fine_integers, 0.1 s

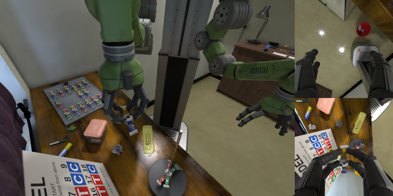R 610 -88 324, 3 3 -100, -64 77 0, 5, tips 18 -10 145, 18 12 145, -18 17 145, -18 -17 145. L 359 390 156, 0 0 -100, 0 -100 0, 126, tips 18 74 147, 18 -74 147, -18 -74 147, -18 74 147. Base. Camera 840 27 579, -76 -19 -63, -27 96 3
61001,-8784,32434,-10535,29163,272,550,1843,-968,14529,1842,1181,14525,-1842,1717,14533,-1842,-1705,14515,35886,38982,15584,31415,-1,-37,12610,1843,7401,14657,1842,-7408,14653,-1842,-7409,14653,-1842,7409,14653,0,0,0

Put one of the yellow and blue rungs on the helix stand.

61169,-2944,33856,-10258,29191,321,0,1841,1318,13221,1842,-2022,12623,-1842,-1635,12802,-1842,1495,12817,35856,39003,15584,31407,1,-16,12610,1843,7401,14657,1842,-7409,14653,-1842,-7409,14653,-1842,7409,14653,-6,-18,0
